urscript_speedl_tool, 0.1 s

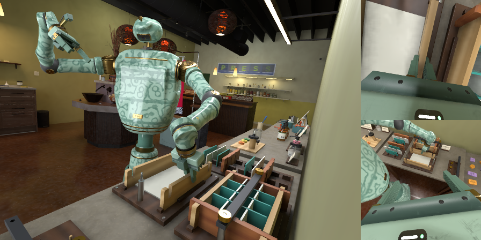R -438 -84 820, 75 62 -24, -15 -19 -97, 110. L 72 335 644, 23 92 30, 80 -1 -59, 14. Base. Camera 1245, 2 18 98, 100 -10 0

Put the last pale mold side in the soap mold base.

speedl(in_tool([0.000, 0.000, 0.000, 0.00, 0.00, 0.00]), a=5) # right
rq_move(0) # right
speedl(in_tool([0.000, 0.000, 0.000, 0.00, 0.00, 0.00]), a=5) # left
rq_move(168) # left
set_base([0.000, 0.000, 0.00])
